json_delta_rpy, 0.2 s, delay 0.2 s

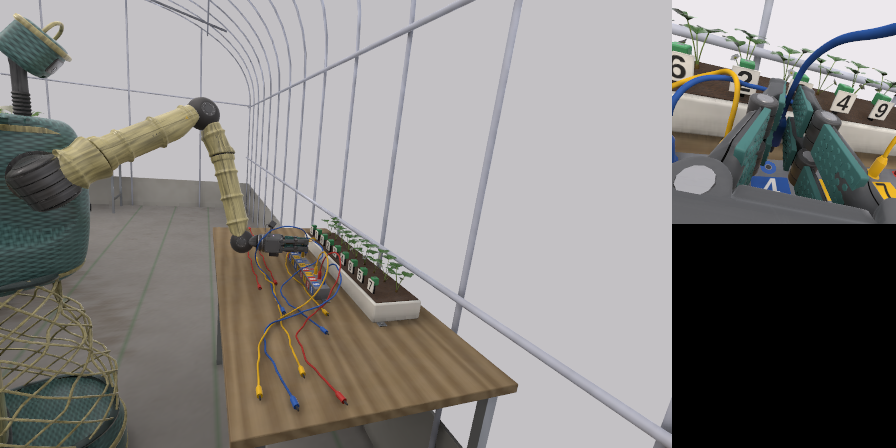R 804 -455 105, 82 -58 0, -58 -82 -1, 10. Base. Camera -38 -1442 498, 70 68 -23, 71 -69 10

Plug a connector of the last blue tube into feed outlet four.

{"arm": {"position": {"x": -1.7, "y": -1.2, "z": -8.3}, "grip": 0.05}}
